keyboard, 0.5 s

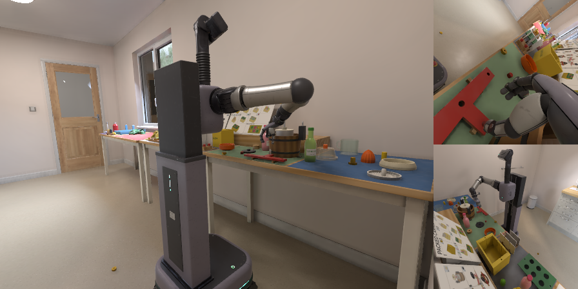R 274 158 1120, -2 100 3, -68 -4 73, 48, tips 12 9 105, 20 70 105, 6 70 105, -8 34 55. Base. Camera 998, -1 15 99, 100 3 0

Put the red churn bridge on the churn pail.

> a1 f6
